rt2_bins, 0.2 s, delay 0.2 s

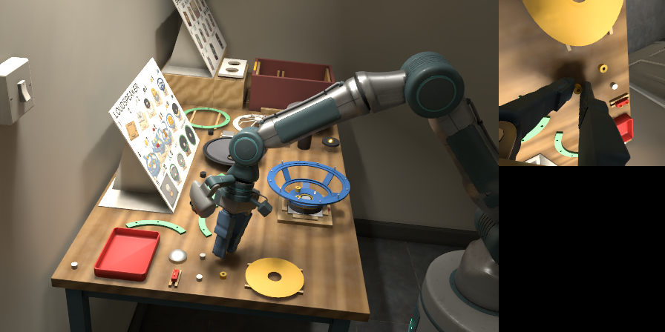R 595 296 30, 6 27 -96, 24 93 28, 13. Base. Camera 185 1121 762, 35 -80 -49, -90 -44 8

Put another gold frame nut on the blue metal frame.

0 128 128 128 128 128 128 229 128 128 128
